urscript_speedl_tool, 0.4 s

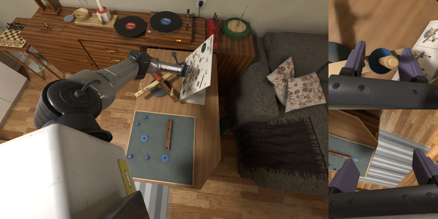R 455 394 -130, 0 100 0, 41 0 -91, 94. L 79 778 653, -22 68 70, 95 0 31, 58. Base. Head 66 68. Camera 907, 0 92 38, 100 0 0

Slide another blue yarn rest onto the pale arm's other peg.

speedl(in_tool([0.000, 0.000, 0.000, 0.00, 0.00, 0.00]), a=5) # right
rq_move(0) # right
speedl(in_tool([0.049, -0.003, -0.064, 0.00, 0.00, 0.00]), a=5) # left
rq_move(98) # left
set_base([0.000, 0.000, 0.000])
set_head([0.00, 0.00])
